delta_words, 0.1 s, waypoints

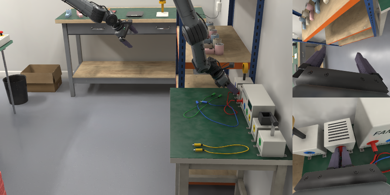R 462 776 1724, 71 70 -4, -6 0 -100, 11. L -96 576 2077, 57 71 42, -33 66 -68, 94. Base. Camera 833, -1 42 91, 100 2 0

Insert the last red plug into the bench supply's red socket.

R left 3 down 1 cw 1 close 11 L right 4 tipaway 0 B500500500
